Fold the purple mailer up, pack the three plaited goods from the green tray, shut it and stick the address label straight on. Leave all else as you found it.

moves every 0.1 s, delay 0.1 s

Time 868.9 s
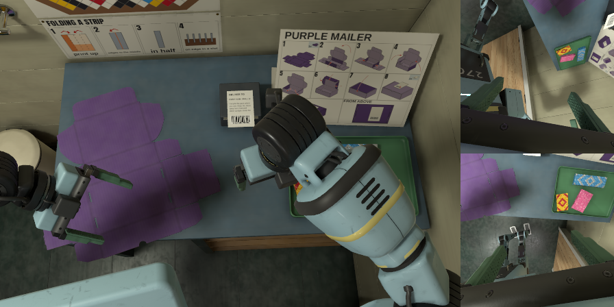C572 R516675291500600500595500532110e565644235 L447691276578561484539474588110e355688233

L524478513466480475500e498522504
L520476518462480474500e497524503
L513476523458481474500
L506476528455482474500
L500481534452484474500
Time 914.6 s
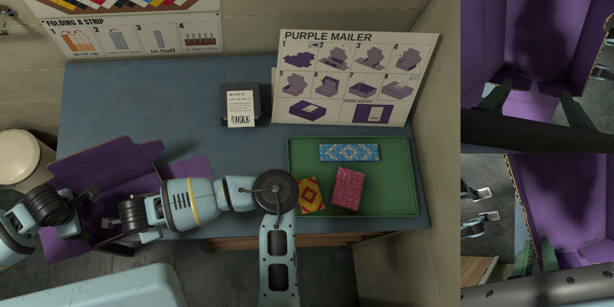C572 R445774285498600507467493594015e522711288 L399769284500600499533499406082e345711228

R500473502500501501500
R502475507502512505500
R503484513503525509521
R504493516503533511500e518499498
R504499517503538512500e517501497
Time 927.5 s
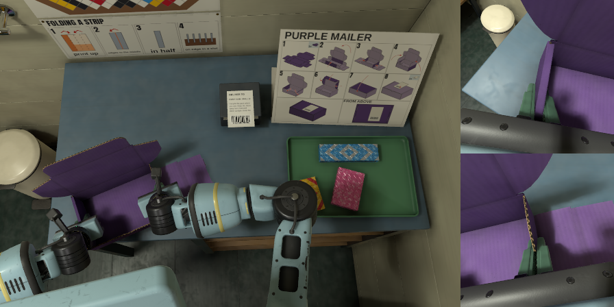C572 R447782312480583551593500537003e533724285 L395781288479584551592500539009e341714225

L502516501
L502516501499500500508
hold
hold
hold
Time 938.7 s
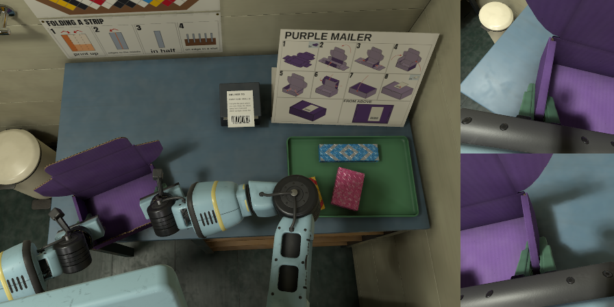C572 R448781311480584551593499537009e533717286 L396783288480584550592499539009e342714225

hold
R496504499
R496507499
R496510499
R497513499
R497515499
R497516499499498500508
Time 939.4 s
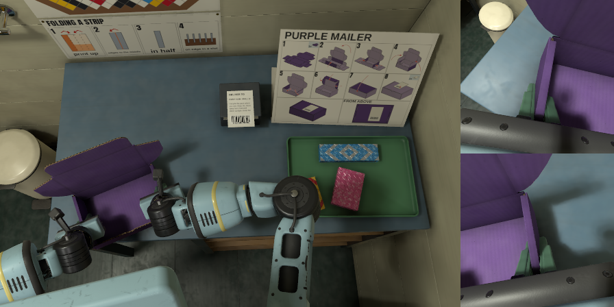C572 R448781311480583552593499537009e533717286 L396783288480584550592499539009e342714225

R497516499
R496515499
hold
hold
hold
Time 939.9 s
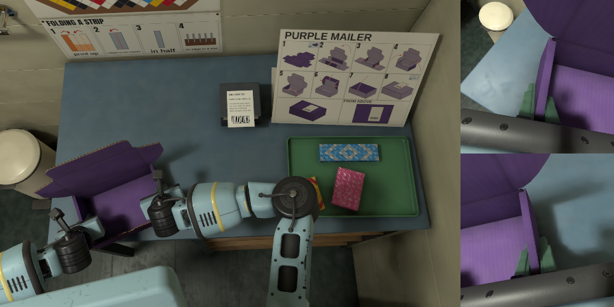C572 R448783310480584551593499537010e533718286 L396783288480584550592499539009e342714225

R498506500499498501490 L499506501501500501490
R499501500 L499500501
R499496500 L499494501
R499491500 L499489501
R500492499 L500491501
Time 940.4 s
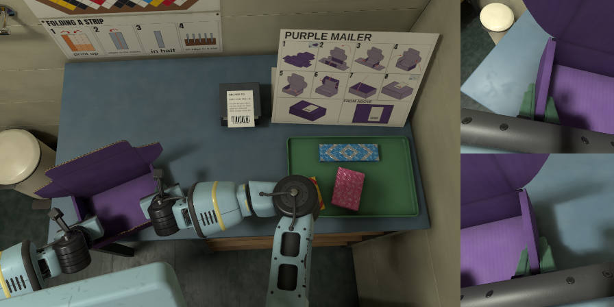C572 R448781311479584551593500538009e534717286 L396781288479584550592500539009e341713225

R500497499
L500500501
hold
B500500499
B503499490
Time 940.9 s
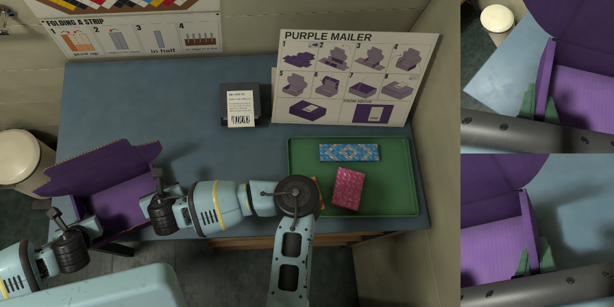C572 R448780311479584551593500537009e534717286 L396780288479584550592500539009e341713225

B507496474
B510493456
B513490444
B515489439
B514490441
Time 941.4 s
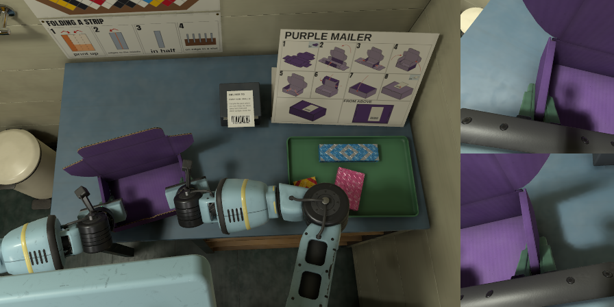C572 R470780317487584553597500524009e549717282 L415780302486584552597500525009e350713244

B512492448
B509494460
B505497478
hold
hold
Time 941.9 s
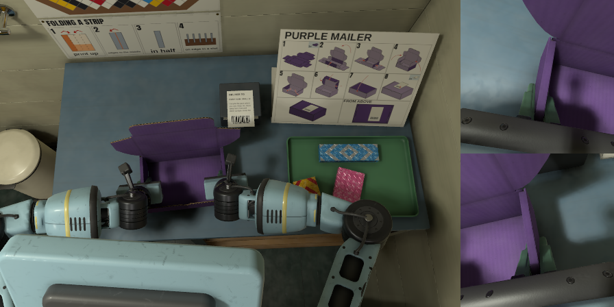C572 R494780320495584555600500509009e569717272 L437780314494584554599500510009e367713269

hold
hold
hold
hold
hold
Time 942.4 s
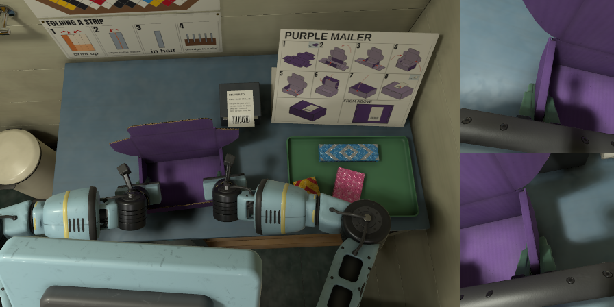C572 R493780320495584555600500510009e568717272 L437780313494584554599500511009e366713268

R495500498500501500500 L495500500500501500500
R490500496500502500500 L490501500500502500500
R484503494500502500500 L484504499500502500500
R481506493500503500500 L480507499500503500500
R483508494 L482508499500503500500
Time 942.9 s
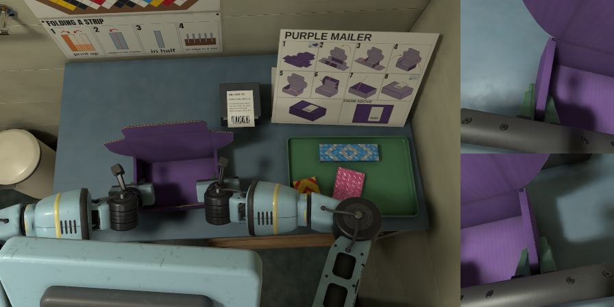C572 R488781318497584555600500506009e565718274 L431781313496584554600500507009e362713266

R488507495500501500500 L487507499500502500500
R494504497 L494504500
hold
R500502500
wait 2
R500500500 L500500500
R500499500501500500518 L500499500501500500518
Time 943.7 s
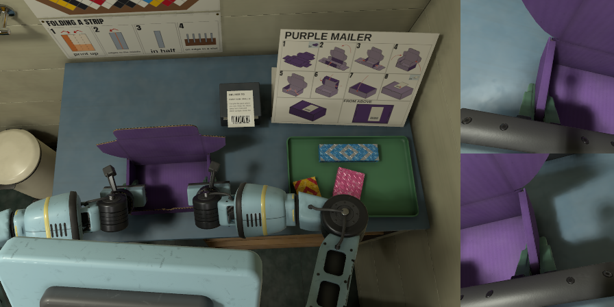C572 R484783316498584554600500503009e559721276 L427783313498584554600500505009e357714263

hold
hold
hold
R501499500499500500500 L500499500499500500500
R501491500495499500500e501489501 L500492499495500500500e501489502
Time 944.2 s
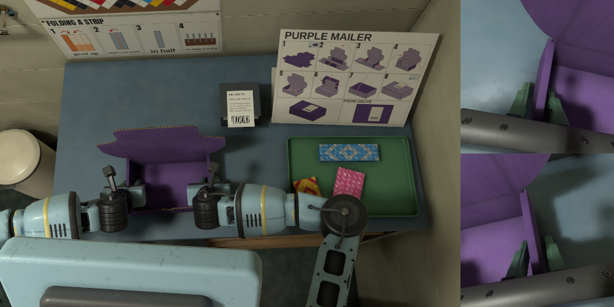C572 R484782316498584555600500503027e559721276 L427782313498584554600500505027e357713263

R501481499491499500500 L500482499491500500500
R501473497487500499500 L500473496487500500500
R501469495483500498500 L500468492483499499500
R500465494481499499500 L501465490482499499500
R504466493482499499500 L500466489482499498500
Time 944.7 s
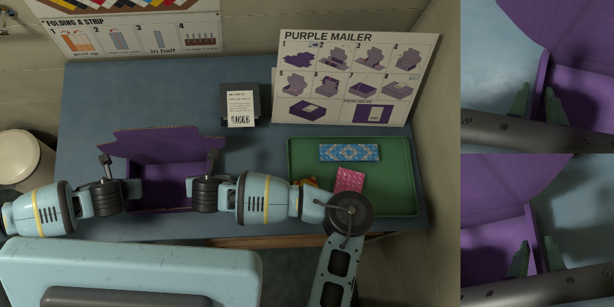C572 R484771315499593537600500504027e559712277 L427772311498593537600500505027e357705263

R520471489489499499500e514482495 L493474491485495491500e488489491
R537478486e534485485 L485483495488490483500
R550488489 L481489496488486476500
R556498496500497499500 L481492496487484472500
R555505505498485498500 L480493498486482471500
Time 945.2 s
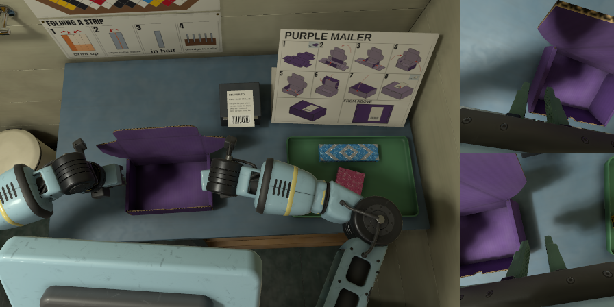C572 R501757309499598521600500507027e576705268 L421758306524597510594475524027e344704252

R550506512497474497500 L479492499486482471512
R552506517496469496500e525500478 L480491500486482471500
R555506519496469495539e522499479 L482491503486483472500
R557506520497469496500e518500482 L486491507484484473500
R557508520497469496500 L490492510480484475500
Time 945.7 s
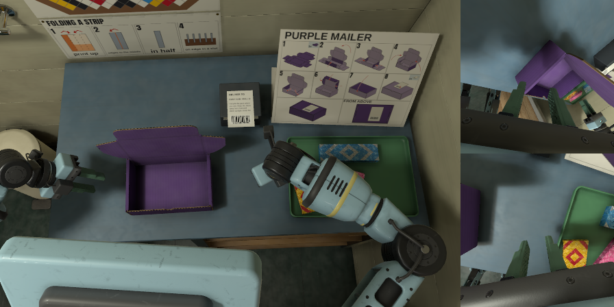C572 R531760317495599514584497553042e590706256 L410753307569572503556444561039e333713238

R557507521497469496500 L494492514476486477500
R557506520497469496500 L497492517474487478500e509511511
R558507520497469496500 L499494520473488479500e513515514
R558507520497470495500 L501494523473489480500e517525515
R557507520497470495500 L503495524473489480500e519532513
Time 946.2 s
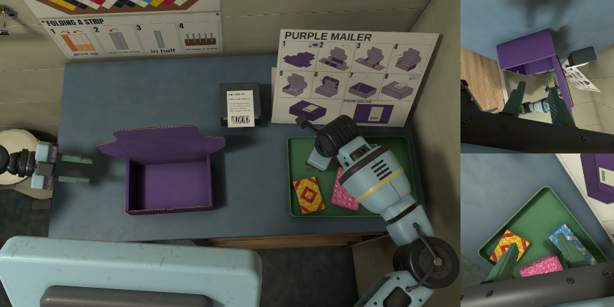C572 R559764327495600506546497589066e593707253 L407750315592540498518462591039e336719241

R554506519497471496500 L503496523474489480500e519533510
R542504515498477497500 L502496518480491484500e515525506
R528503510499484497500 L501497512487494490500e510517503
R513502505500492498500 L500498506494497495500e505509501
L500500502
